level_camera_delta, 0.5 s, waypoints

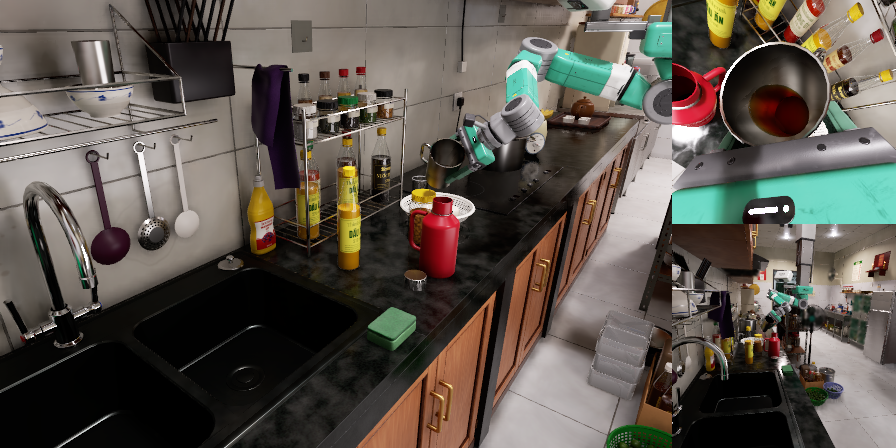R 283 335 1156, -68 63 37, -19 -64 74, 82. Base. Camera 1416, 0 40 92, 100 1 0

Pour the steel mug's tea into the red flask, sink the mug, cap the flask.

R478512463508487501490 B500500500
